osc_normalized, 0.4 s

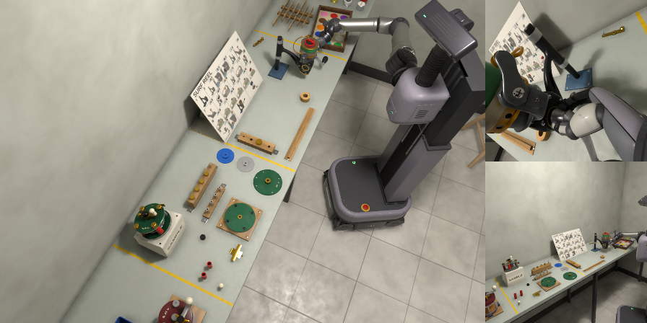R 392 -393 116, 29 94 -17, 76 -34 -55, 19, tips 13 23 104, 20 54 106, 6 55 105, -8 36 47. Base. Camera 829 961 1515, -4 -50 -87, -100 8 0

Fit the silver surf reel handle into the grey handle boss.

[0.003, 0.004, -0.001, 0.238, 0.405, -0.013, 0.88, 0.000, 0.000, 0.000, 0.000, 0.000, 0.000, 0.000, 0.000, 0.000, 0.000, 0.000, 0.000, 0.000, 0.000, 0.000]
